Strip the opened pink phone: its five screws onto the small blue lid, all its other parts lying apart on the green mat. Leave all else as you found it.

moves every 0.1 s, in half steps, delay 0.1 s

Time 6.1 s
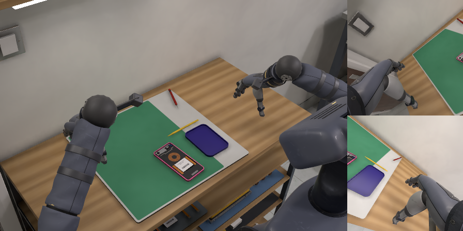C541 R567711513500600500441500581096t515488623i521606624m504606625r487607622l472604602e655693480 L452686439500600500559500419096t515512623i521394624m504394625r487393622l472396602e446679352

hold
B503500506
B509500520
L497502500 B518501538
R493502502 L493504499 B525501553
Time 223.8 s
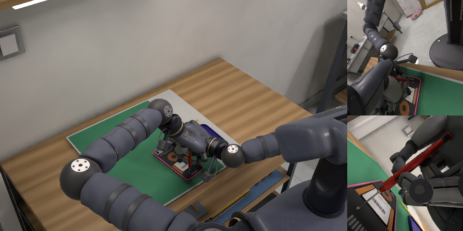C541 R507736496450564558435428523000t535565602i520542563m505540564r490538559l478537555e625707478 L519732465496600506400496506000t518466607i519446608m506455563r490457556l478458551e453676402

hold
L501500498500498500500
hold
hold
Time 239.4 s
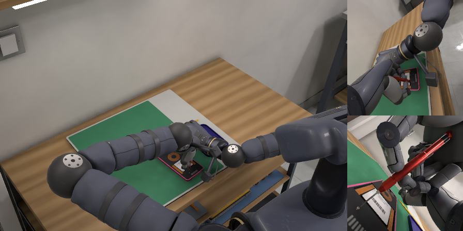C541 R507736496450564558435428523000t535565602i520542563m505540564r490538559l478537555e625707478 L517732465492600497463495407000t517466607i519446608m507455563r490457556l478458551e450664394

L500498500500498500500
hold
L501498498
L501498498
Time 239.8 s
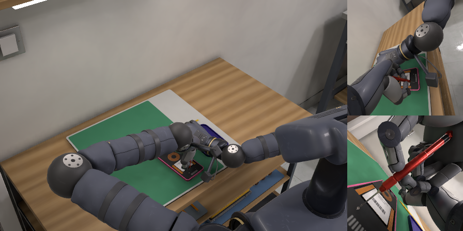C541 R507736496450564558435428523000t535565602i520542563m505540564r490538559l478537555e625707478 L517732465492600497464495407000t517466607i519446608m507455563r490457556l478458551e450664394

hold
L500500500
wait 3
L500502500
hold
hold
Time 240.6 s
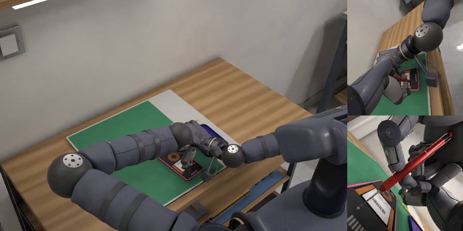C541 R507736496450564558435428523000t535565602i520542563m505540564r490538559l478537555e625707478 L517732465492600497464495407000t517466607i519446608m507455563r490457556l478458551e450664394

hold
hold
hold
L500502500
L500504500
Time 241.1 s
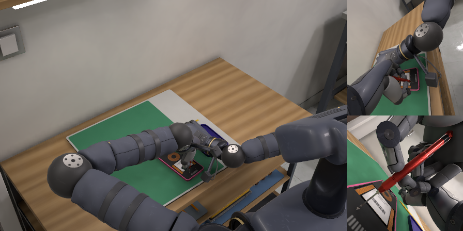C541 R507736496450564558435428523000t535565602i520542563m505540564r490538559l478537555e625707478 L517732465492600497464495407000t517466607i519446608m507455563r490457556l478458551e450664394

hold
L500504500
Lt500496497i501506497
Lt500495497
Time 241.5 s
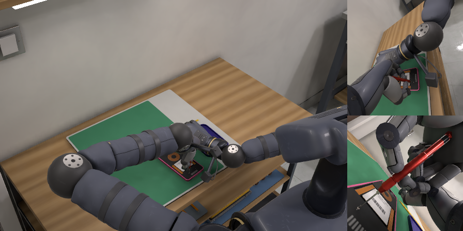C541 R507736496450564558435428523000t535565602i520542563m505540564r490538559l478537555e625707478 L517732465492600498464495407000t517466606i519447608m507455563r490457556l478458551e450664394

hold
Lm500500499
L500504500500492500500
L500504500500482500500
